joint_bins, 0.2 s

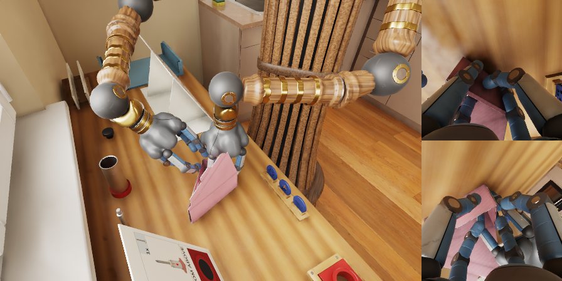R joints 45 55 -89 74 94 -86 -99, 637 -148 99, -36 50 -79, -46 64 61, 46, tips 0 -40 187, 35 0 178, 0 26 188, -34 0 179. L joints 14 33 -70 86 31 -96 47, 596 -73 36, 2 -2 -100, -99 16 -2, 5, tips 0 -8 163, 27 -9 189, 0 -33 180, -32 -2 189. Torso joints 549. Base. Camera 1064 135 646, -64 -34 -69, -44 90 -4

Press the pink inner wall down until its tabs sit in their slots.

128 128 128 128 128 128 128 68 128 128 128 128 128 128 128 128 128 128 128 128 128 128 128 129 128 128 128 0 128 128 127 128 128 128 128 129 128 128 128 128 128 128 128 128
